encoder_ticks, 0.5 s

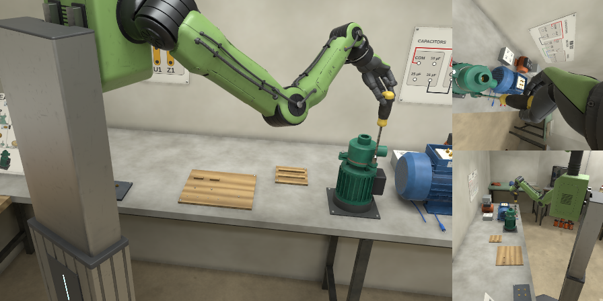R joints 38 31 83 -84 -24, 606 -493 385, -11 -62 -78, 99 -5 -10, 34, tips 15 22 124, 24 71 125, 6 71 125, -10 40 66. Torso joints 923. Base. Camera -530 -760 767, 72 52 -46, 60 -80 2
2481,2405,2994,1090,1780,34,15,22,124,24,71,125,6,71,125,-10,40,66,923,0,0,2048

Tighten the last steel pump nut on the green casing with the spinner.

2482,2405,2993,1091,1786,26,15,26,124,24,67,125,6,67,125,-10,40,66,923,0,0,2048
